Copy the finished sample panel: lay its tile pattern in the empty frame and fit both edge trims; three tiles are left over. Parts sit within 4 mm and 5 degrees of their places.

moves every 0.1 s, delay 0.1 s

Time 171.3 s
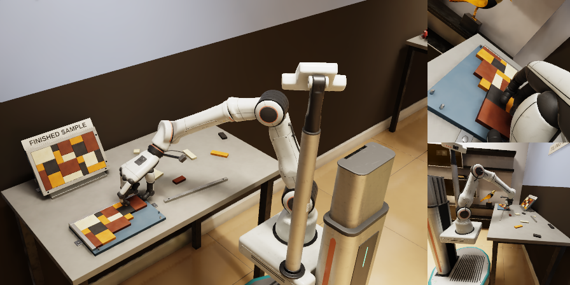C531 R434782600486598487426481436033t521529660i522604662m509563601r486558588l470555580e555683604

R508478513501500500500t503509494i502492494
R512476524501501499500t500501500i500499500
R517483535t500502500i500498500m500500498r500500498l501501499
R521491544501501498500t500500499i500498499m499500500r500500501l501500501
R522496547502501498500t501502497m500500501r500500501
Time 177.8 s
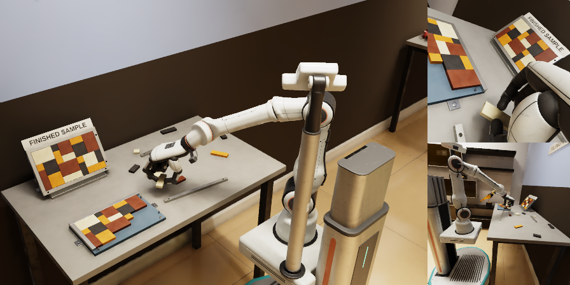C531 R455774620485599503403485517009t524545654i525585656m509564589r486561580l469560572e591677592

R494500481500506501500
R495499481500506502500
R494499481500506502500
R494500478500507501500
R493500476500508501500
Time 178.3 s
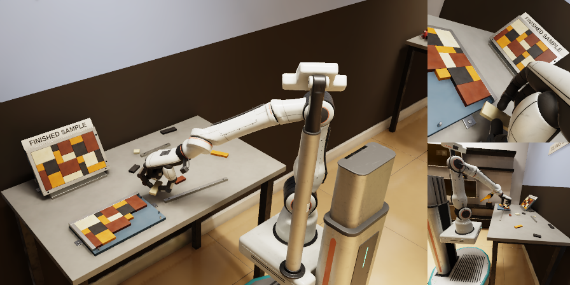C531 R451774610484599505406483529009t524545654i525585656m509564589r486561580l469560572e590677593

R492500474500508502500
R491500473500509502500
R488501465500511501500
R485502455501514502500
R484503449501516502500
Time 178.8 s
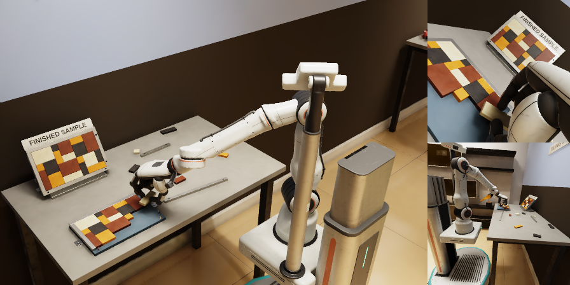C531 R444775593483598509413481546009t524545654i525585656m509564589r486561580l469560572e582677593

R484503448501516502500
R484504450501515502500
R484505452501515502500
R487504461501512501500
R491503472500508500500
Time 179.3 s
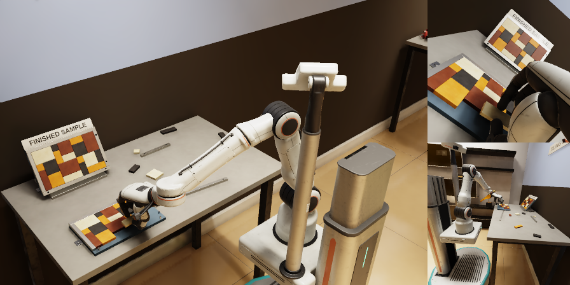C531 R434777566483597517432475569009t524545654i525585656m509564589r486561580l469560572e559682581

R496501486499504500500
R499500496
R500499501500500500500
hold
hold
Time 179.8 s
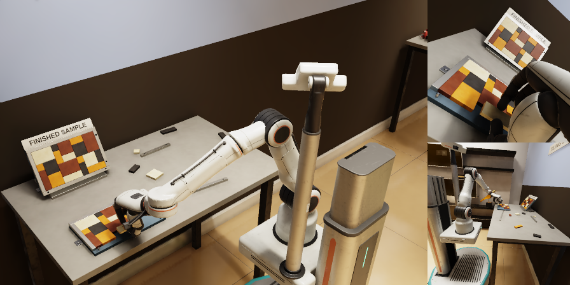C531 R432778560484597519436475573009t524545654i525585656m509564589r486561580l469560572e552685575

hold
hold
hold
R501499502
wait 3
R497505502
R495510503
